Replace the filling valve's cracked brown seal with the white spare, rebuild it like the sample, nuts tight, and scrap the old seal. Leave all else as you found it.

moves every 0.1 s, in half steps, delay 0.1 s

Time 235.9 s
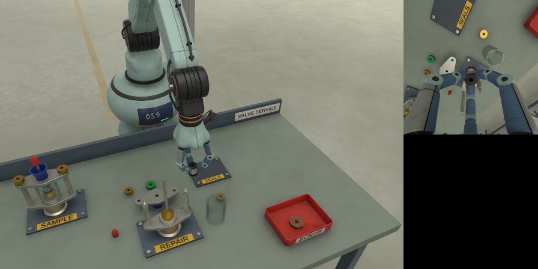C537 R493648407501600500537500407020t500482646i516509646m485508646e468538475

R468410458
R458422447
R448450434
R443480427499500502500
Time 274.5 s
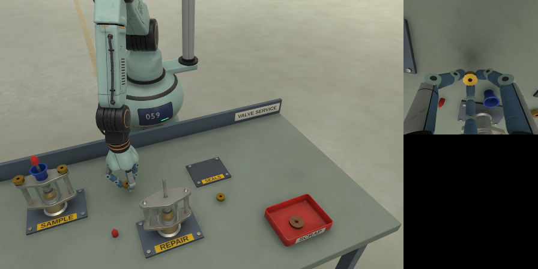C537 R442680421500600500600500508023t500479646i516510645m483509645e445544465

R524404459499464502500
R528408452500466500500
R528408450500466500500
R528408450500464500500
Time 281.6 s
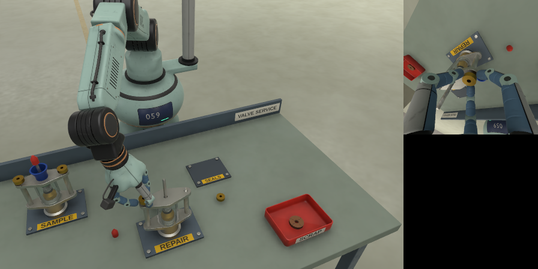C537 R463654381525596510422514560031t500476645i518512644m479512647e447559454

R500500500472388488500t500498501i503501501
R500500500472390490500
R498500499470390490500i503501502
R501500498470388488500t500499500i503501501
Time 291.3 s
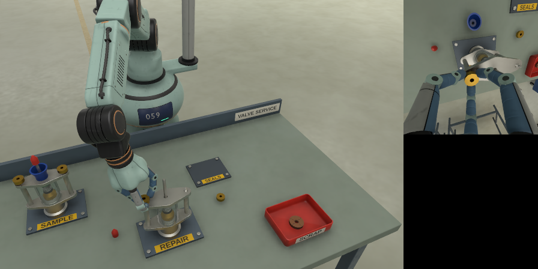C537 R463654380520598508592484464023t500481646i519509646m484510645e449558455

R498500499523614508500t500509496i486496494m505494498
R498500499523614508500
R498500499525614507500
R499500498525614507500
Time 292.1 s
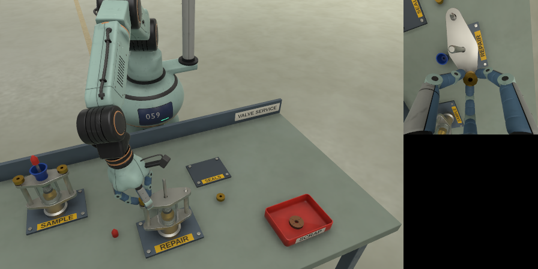C537 R463654380520598508451517415023t500480647i518508646m483507645e449558455

R496500499525614509500
R498500499523614508500i489497495m507498498
R498500501523614506500
R498500501523612506500t500511495i491497497
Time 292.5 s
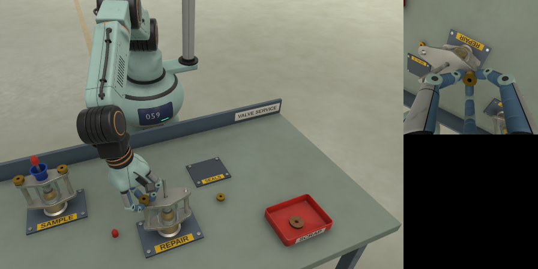C537 R463654380520598508403521485023t500479647i516508644m482508646e449558455

R498500501525614509500
R498500501525614509500i492497497m509497496
R499500502525612509500
R499500502525614509500
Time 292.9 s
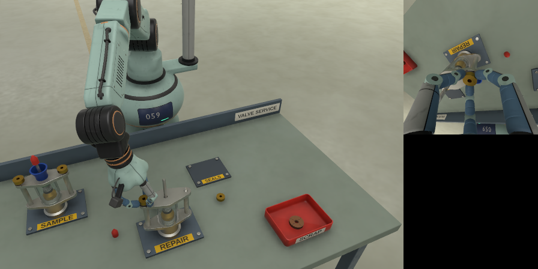C537 R463654381520598508426510566023t500480646i516509644m481508646e448558455

R499502502523606508500i493496497m510496495
R499500502514566504500
R499500502504524501500
hold
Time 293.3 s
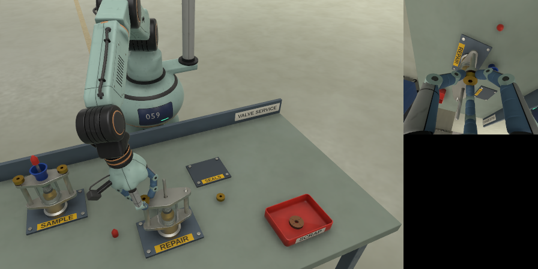C537 R463654381521598508477497597023t500481646i516509644m481509646e448558455

Rt500509496m510494495
R498502501502500499500t500507497i494497498m508495496
R498502501504498495500t500502499i498499499m503498499
R498500499503490490500t500499500i501500500m499501500
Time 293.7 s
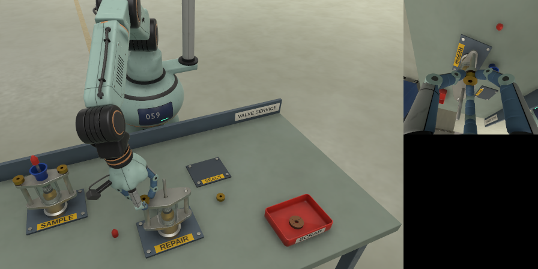C537 R463654381521597508478497597023t500481646i516509644m481509646e448558455

R498502499492452490500t500497500i503502500m498502500
R498502501478410488500t500495500i505502500m496503499
R499500502472390488500t500494500i506504501m496504499
R500500500472388490500t500495500i504503502m497503500
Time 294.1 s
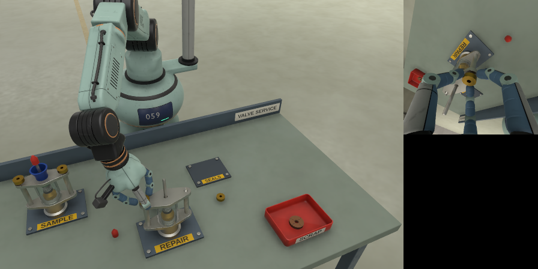C537 R463655381525596510446505584030t500477646i519510644m479511647e447559454

R501500498474388491500i503502502
R501500498472388488500
R500502500472388488500
R498500499472388490500
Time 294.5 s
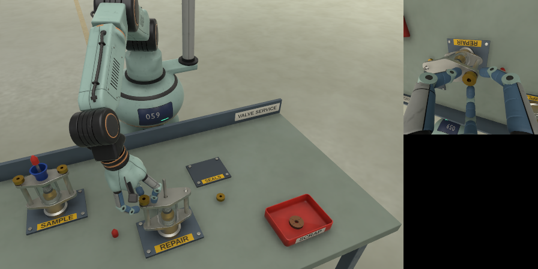C537 R463654380525596510403525502039t500472646i523513646m476514646e447560454

R501500498472386490500
R501500498472386488500
R500500500474390489500
R500500500472390488500
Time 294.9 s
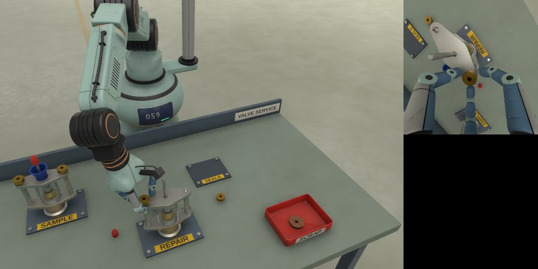C537 R463655380524596510438524425039t500472646i524513647m476514646e447560454

R501500498472386490500
R501500498472388490500
R502500501472386488500
R502498501472388488500
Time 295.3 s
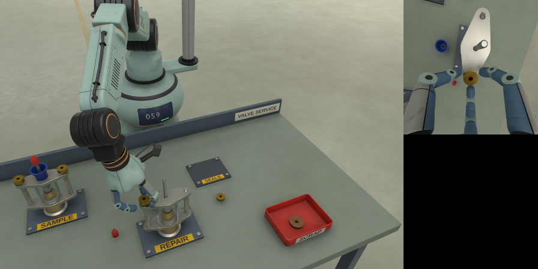C537 R463655380524597510517506402039t500472646i524513647m476514646e447560454

R500500500472388490500
R500500500472388490500
R502500501472388490500
R502500501472390490500t500503500i498499500m503499500
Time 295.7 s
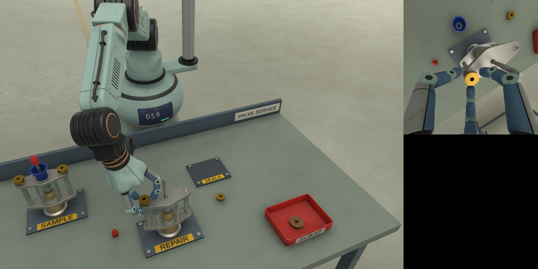C537 R463654380524597510585484449039t500472646i524513647m476514646e447560454

R499500502474390489500i496498499m504498499
R499500502474388489500i498499500m502499500
R500500500472388490500t500502500i496498499m504498499
R502500501472388490500t500499500i501500500m499500500
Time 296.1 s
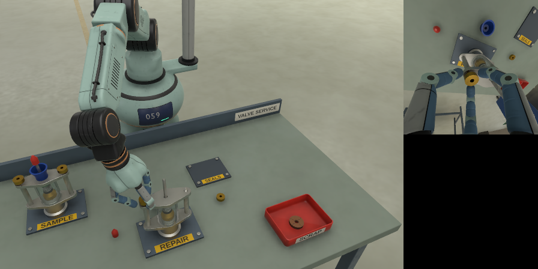C537 R463654380525596510591474532034t500475646i521512646m479512646e447560454

R501500502471388492500t500500501m499500501
R499500502472396495500t500505501i497498501m503498501
R499500502482434499500t500510500m508496500
R500500500493478502500t500506500m505498500
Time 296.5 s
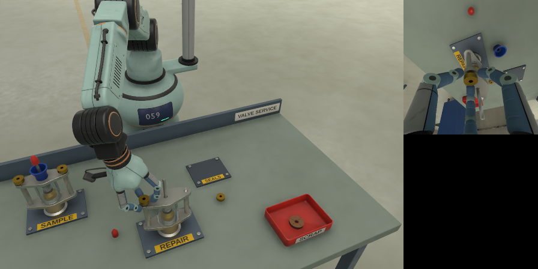C537 R463654381522597509539483590030t500478647i520511647m480511647e448559455

R500500500499502504500t500500499i495498500m501500500
R500500500503514503500t500504498i496498498m504497498
R500500500509548505500t500508496i492496496m509494495
R501500498517584507500t500510496i491496495m511493494
